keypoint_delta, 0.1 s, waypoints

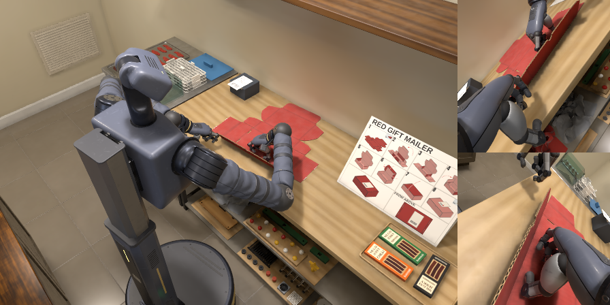R 82 1175 1167, 0 100 1, -74 0 67, 29, tips 17 16 107, 16 76 108, 6 44 75, -10 40 66, -21 39 59. L -151 1143 1214, 13 99 4, -95 14 -29, 29, tips 16 -16 107, 16 -77 108, 6 -43 75, -10 -40 67, -21 -39 60. Base. Camera 1975, -3 70 71, 100 5 0

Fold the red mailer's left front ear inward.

R503509497502500496496500502t501499500i500501500m500500500r500500500l500500500 L501500500495500499503499502t499499499i500500500m500500500l500500500 B500500500
